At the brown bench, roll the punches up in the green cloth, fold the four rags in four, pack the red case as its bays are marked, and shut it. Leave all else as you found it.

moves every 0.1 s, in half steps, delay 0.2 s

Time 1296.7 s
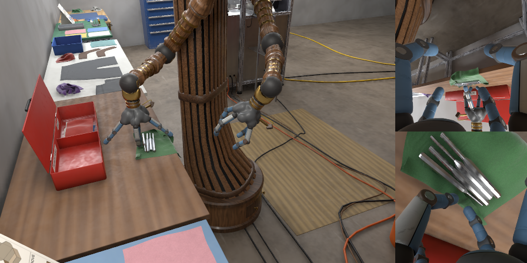C531 R427677533500600500518500402021t500480678i646500658m500521679r354500658e453604634 L528666526445582515537540416119t500570679i570500679m500431679r431500679e588592617

hold
R499500502
Rt500497500m500503500
hold
hold
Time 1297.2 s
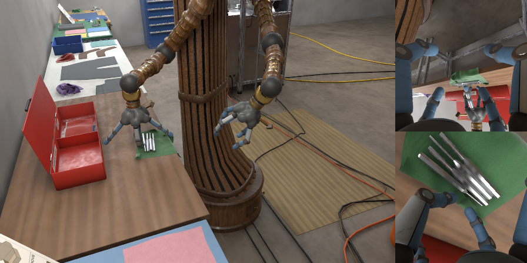C531 R427677533500600500518500402027t500477678i646500658m500523679r354500658e454604634 L528666526445582515537540416119t500570679i570500679m500431679r431500679e588592617

R501500503
Rt500497500m500503500
R499500502
hold
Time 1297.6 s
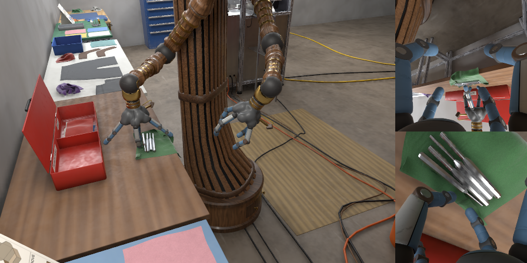C531 R427677533500600500518500402032t500474678i646500658m500526679r354500658e454604634 L528666526445582515537540416119t500570679i570500679m500431679r431500679e588592617

hold
Rt500497500m500504500
R499500502
hold
hold
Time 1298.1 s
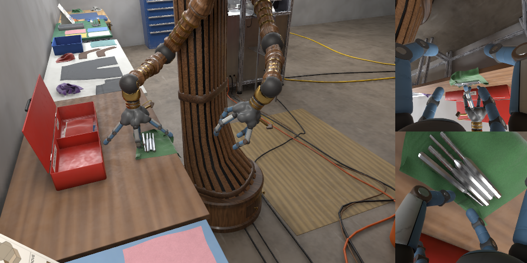C531 R427677533500600500518500402039t500471678i646500658m500529678r354500658e454604634 L528666526445582515537540416119t500570679i570500679m500431679r431500679e588592617

Rt500497500m500503500
hold
R499500502t500495500m500505500
Rt500496501
R499500502
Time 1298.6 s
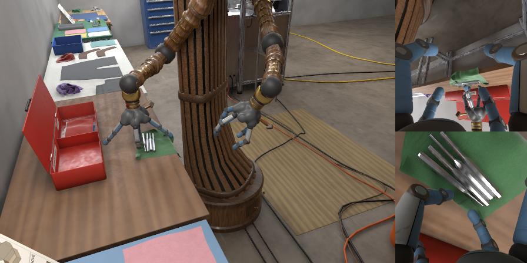C531 R426677533500600500518500402047t500467678i646500658m500533678r354500658e454604634 L528666526445582515537540416119t500570679i570500679m500431679r431500679e588592617

R501500503
R501500503t500497500m500503501
hold
R499500502m500502500
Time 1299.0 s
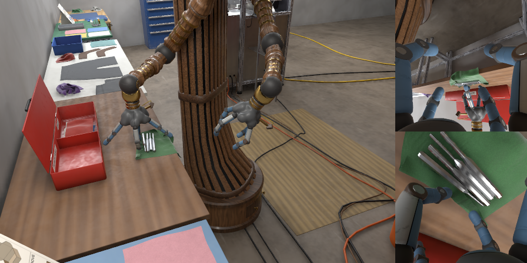C531 R426678533500600500518500402055t500463679i646500658m500537678r354500658e454604634 L528666526445582515537540416119t500570679i570500679m500431679r431500679e588592617

hold
R499500502
R499504502
R501506503
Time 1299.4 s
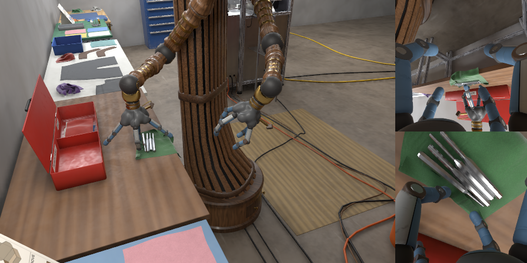C531 R426678533500600500518500402060t500460679i646500658m500539679r354500658e454604634 L528666526445582515537540416119t500570679i570500679m500431679r431500679e588592617

R501508503
R499508502
R499506502
R499506502
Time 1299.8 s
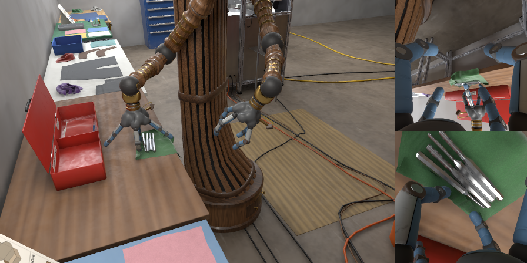C531 R426680533500600500518500402060t500460679i646500658m500539679r354500658e454605634 L528666526445582515537540416119t500570679i570500679m500431679r431500679e588592617

R499508502
R501506503
R501502503
Rt500501500m500499500
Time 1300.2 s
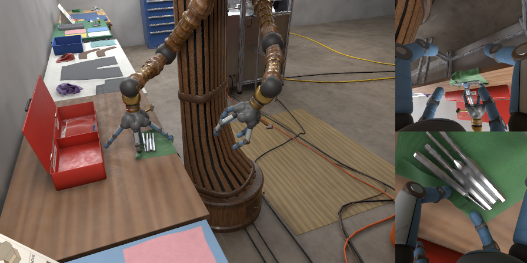C531 R426681533500600500518500402059t500460679i646500658m500539679r354500658e454605633 L528666526445582515537540416119t500570679i570500679m500431679r431500679e588592617

Rt500506498i498500502m500492497r502500502
Rt500511496i494500505m500485494r506500505
Rt500512495i492500506m500483493r510500508
Rt500507498i492500506m500490497
Rt500505499i492500506m500494498r508500506
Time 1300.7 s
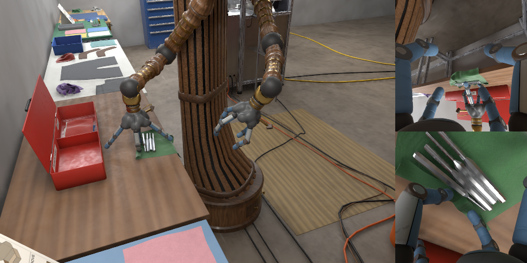C531 R426682533500600500518500402041t500468676i642500661m500529675r358500661e454605633 L528666526445582515537540416119t500570679i570500679m500431679r431500679e588592617

Rt500492505i507500494m500512507r496500497
Rt500494503m500509505r491500492
Rt500494503i510500492m500509505r490500491
Rt500501500i504500497m500499500r494500495
